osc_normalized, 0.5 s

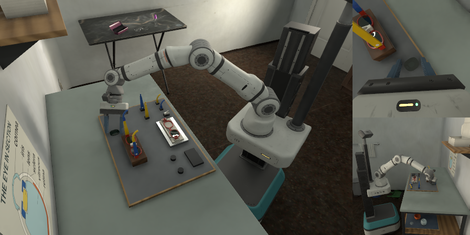R 621 -418 26, 48 37 -80, 61 -79 0, 52. Base. Camera 987 247 741, -57 -48 -67, -65 76 0

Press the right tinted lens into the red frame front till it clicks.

[-0.002, 0.002, 0.061, 0.000, 0.000, -0.041, 0.31, 0.000, 0.000, 0.000]
